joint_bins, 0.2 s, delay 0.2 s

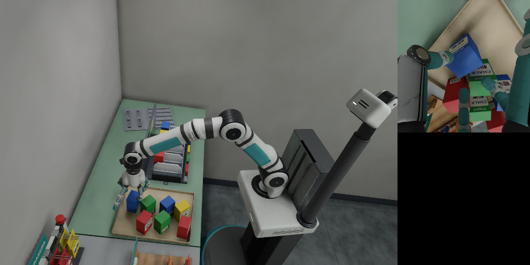R joints 5 38 83 0 59 -162, 676 -52 132, 1 1 -100, -92 39 0, 59, tips 0 -38 147, 111 -36 131, 22 30 147, -21 30 147, -112 -36 129. Torso joints 683. Base. Camera 654 774 1228, -21 -73 -65, -98 16 13

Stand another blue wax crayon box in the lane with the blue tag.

128 133 129 127 123 129 94 128 128 128 128 128 128 128 128 128 128 128 128 128 128 128 128 128 128 128
